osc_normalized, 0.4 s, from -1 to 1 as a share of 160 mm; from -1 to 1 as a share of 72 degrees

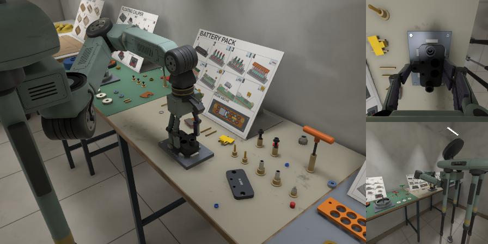R 522 -104 56, 0 0 -100, -100 0 0, 71. Base. Camera 89 -738 572, 48 71 -52, 81 -58 -5

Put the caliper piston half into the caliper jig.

[0.000, 0.003, -0.052, 0.000, 0.000, 0.000, -0.02, 0.000, 0.000, 0.000]
